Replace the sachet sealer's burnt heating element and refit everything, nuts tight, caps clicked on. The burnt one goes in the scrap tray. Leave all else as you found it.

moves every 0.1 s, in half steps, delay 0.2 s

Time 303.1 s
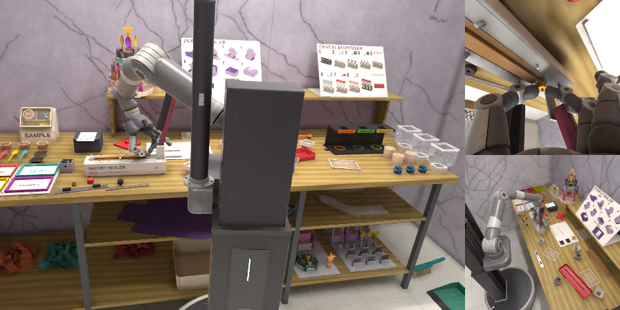C524 R420665615534594493555486582010t500482658i530603672m500515661r470603672e441556543

Rt500505498i500500499m500492496r500499500
R500500502t500499500i500502499m500499500r500503499
R500500502502476500500t500498500m500501500
R500500500502434500500t500497500i500502499m500503500e506474466
R500500498500404500500t500497500m500504500
R500498496500396500500i500503498m500504500r500503498
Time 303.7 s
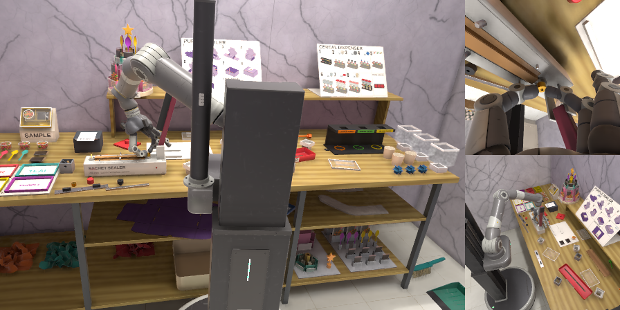C524 R420665615534594496550486586010t500481658i530600674m500515661r470600674e441555542

R502498496500396502500t500499500i500510494r500510494
R502500496500396502500i500514491r500514491
R502500496502398500500t500501500i500515490m500500499r500515490
R502498496502398500500i500513491r500513491
R500498496500422502500i500508493r500509493
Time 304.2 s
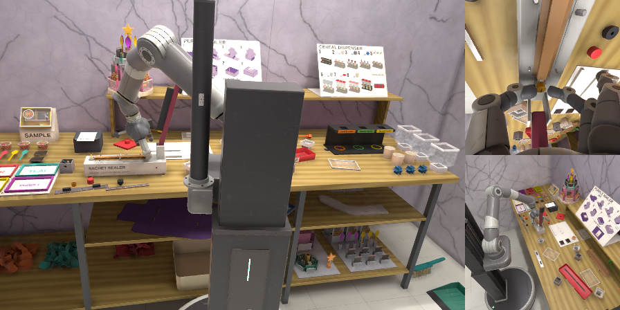C524 R420666615519594527448486584018t500478658i530612667m500519661r470611667e453536533

R500498498500464502500i500504496
R500500500i500504496r500502498
Ri500505496r500503497
Ri500508493r500503497
Ri500505496r500505496
